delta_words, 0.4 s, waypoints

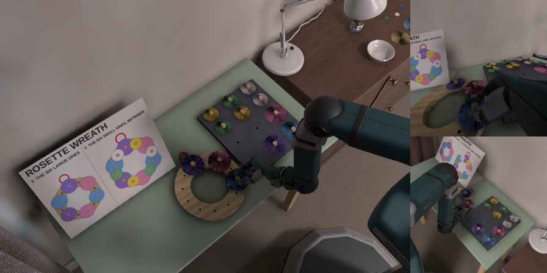R 109 1292 559, -76 62 -21, -27 0 96, 7, tips 15 31 124, 16 61 126, 7 45 63. Base. Camera 2132, 0 87 49, 100 1 0

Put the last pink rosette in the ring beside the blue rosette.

R right 19 up 28 away 30 tipaway 0 open 20t500487500i500516500m500498507 B500500500
